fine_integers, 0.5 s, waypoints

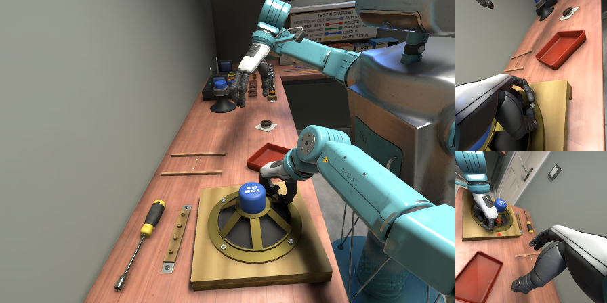R 459 -136 1063, 0 0 -100, 83 56 0, 81, tips 15 -1 124, 21 94 126, 4 95 126. L 448 82 875, 0 0 -100, -65 76 0, 2, tips 11 -35 105, 25 -60 108, 6 -44 75. Base. Camera 575 529 1310, -3 -85 -53, -99 10 -10
45867,-13597,106277,14741,27733,-21,8074,1461,-126,12424,2102,9419,12551,431,9478,12554,44841,8243,87532,10826,-29469,-55,233,1141,-3457,10511,2470,-5989,10756,638,-4391,7499,0,0,0

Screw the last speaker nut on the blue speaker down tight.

45859,-13602,106280,14741,27733,-20,8092,1473,-161,12434,2104,9458,12556,436,9558,12550,44853,8229,87558,10820,-29469,-33,739,1711,-3113,10619,1755,-6321,10773,635,-4393,7467,3,1,-1
